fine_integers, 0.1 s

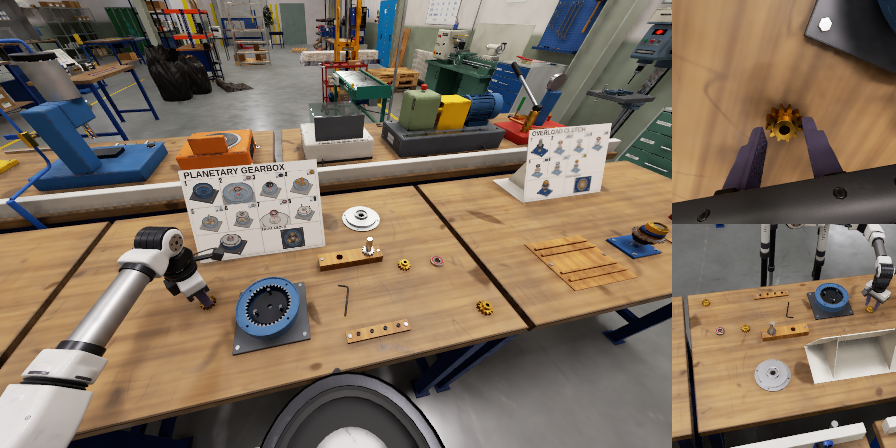R 508 425 37, 0 -1 -100, -59 -81 1, 37. Base. Camera 252 13 607, 72 12 -68, 16 -99 0
50812,42456,3712,29801,-9668,48,3659,0,0,0

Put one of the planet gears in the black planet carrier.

50811,42455,2813,29772,-9799,48,0,6,6,2
